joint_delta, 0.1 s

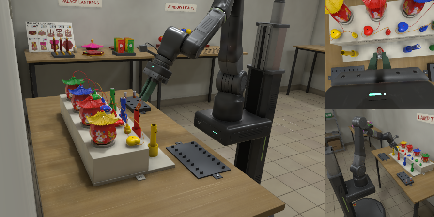R joints -26 24 97 -23 35 43, 578 128 161, 49 -1 -87, -2 -100 0, 13. Torso joints 365. Base. Camera 977 973 460, -46 -82 -34, -88 48 5

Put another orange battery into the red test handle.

R515528411606626394497
